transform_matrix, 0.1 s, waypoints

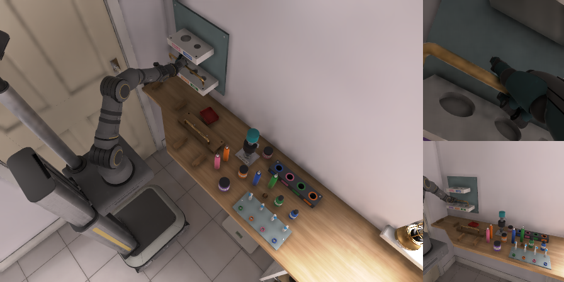R 661 247 222, 43 33 -84, 90 -12 41, 0, tips 54 80 66, 19 39 47, 4 38 45. Base. Camera 24 -636 1223, 36 37 -86, 72 -69 1
matrix: -0.030 0.904 0.427 0.661 0.937 -0.123 0.326 0.247 0.347 0.410 -0.843 0.222; gripper: 0.000; thumb: 0.054 0.080 0.066; index: 0.019 0.039 0.047; middle: 0.004 0.038 0.045
base: 0.000 0.000 0.000

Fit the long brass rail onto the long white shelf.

matrix: -0.001 0.952 0.308 0.655 0.940 -0.104 0.326 0.247 0.342 0.289 -0.894 0.212; thumb: 0.054 0.080 0.067; index: 0.019 0.039 0.048; middle: 0.004 0.041 0.044
